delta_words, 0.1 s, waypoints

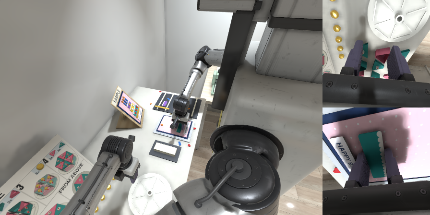R 89 743 653, 0 100 0, -94 0 34, 29. L -147 579 271, 0 100 0, 94 0 -34, 44. Base. Camera 763, -2 67 74, 100 4 0

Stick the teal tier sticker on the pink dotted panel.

R right 0 tipaway 0 open 14 L right 0 tipaway 0 B499500500
